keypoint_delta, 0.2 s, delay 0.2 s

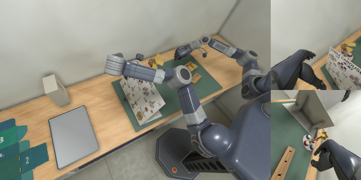R 372 791 770, -17 96 23, -92 -8 -38, 8, tips 15 31 124, 15 63 126, 6 44 74, -10 40 66, -21 39 60. L -43 563 471, 17 97 15, 28 10 -96, 96, tips 15 12 123, 21 -106 124, 4 -106 125, -13 -107 122, -28 -104 102. Base. Camera 981, 3 86 51, 100 -4 0

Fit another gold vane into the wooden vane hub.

R579553520498497513494499499t500500500i500501500m500500500r500500499l500500500 L500500500
